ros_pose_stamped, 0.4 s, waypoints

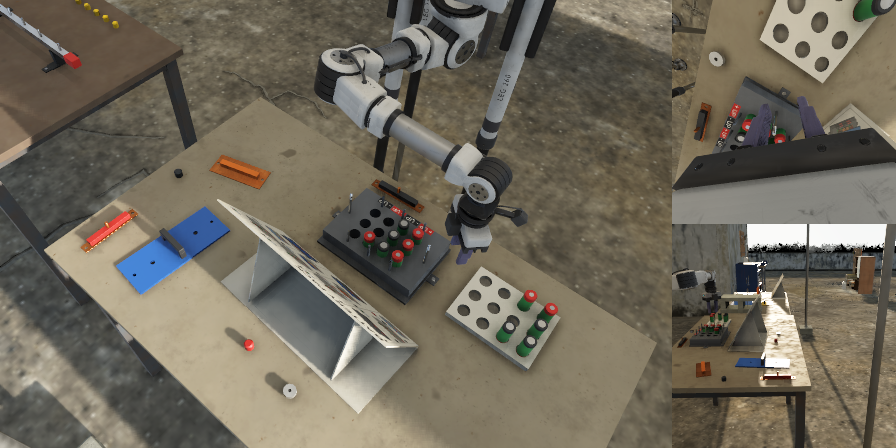R 684 196 936, 0 0 -100, 87 50 0, 38. Base. Camera 1340 180 1839, -54 -22 -81, -42 91 3
pose: {position: {x: 0.6837, y: 0.1956, z: 0.9361}, orientation: {x: -0.500, y: -0.866, z: 0.001, w: 0.001}}
gripper: {position: 0.0377}
base: {forward: 0.0000, left: 0.0000, turn_left: 0.000}

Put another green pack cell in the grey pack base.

pose: {position: {x: 0.6785, y: 0.3488, z: 0.9222}, orientation: {x: -0.500, y: -0.866, z: -0.003, w: -0.003}}
